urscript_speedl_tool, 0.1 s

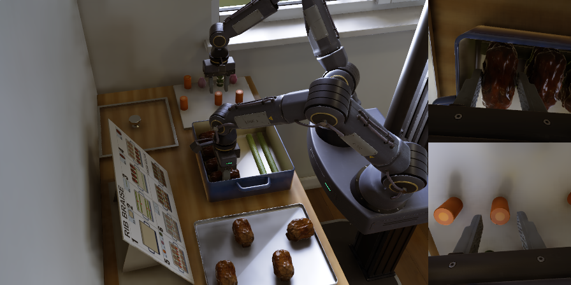R 18 1002 1360, 0 100 0, -98 0 -21, 45. L 30 1014 934, 0 100 0, -24 0 97, 46. Base. Camera 1946, 0 68 73, 100 0 0

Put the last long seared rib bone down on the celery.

speedl(in_tool([0.000, 0.000, 0.000, 0.00, 0.00, 0.00]), a=5) # right
rq_move(150) # right
speedl(in_tool([-0.002, 0.006, 0.014, 0.00, 0.00, 0.00]), a=5) # left
rq_move(113) # left
set_base([0.000, 0.000, 0.00])
